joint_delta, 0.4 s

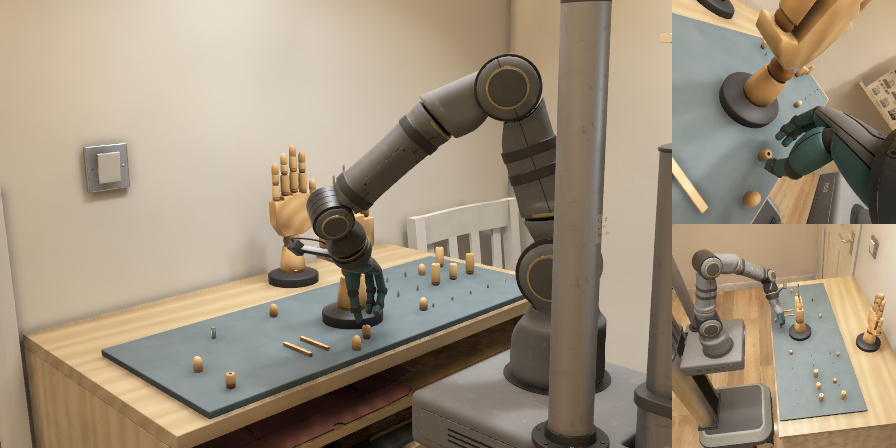R joints -20 9 14 122 -39 70 133, 370 83 60, 0 0 -100, 22 -98 0, 28, tips 12 19 104, 20 60 106, 5 60 105. Torso joints 512. Base. Camera -518 925 474, 73 -65 -21, -67 -75 -3

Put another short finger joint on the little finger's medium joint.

R496534496517480460540486t500506500i500490500m500492500 B500500500
